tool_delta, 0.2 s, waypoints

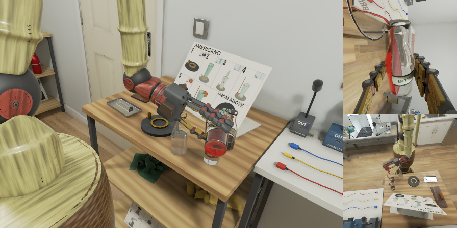R 144 353 516, 82 31 -48, 26 -95 -17, 54. Base. Camera 535, 3 50 86, 100 -6 0

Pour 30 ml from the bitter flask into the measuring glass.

R497479499500500536490 B500500500
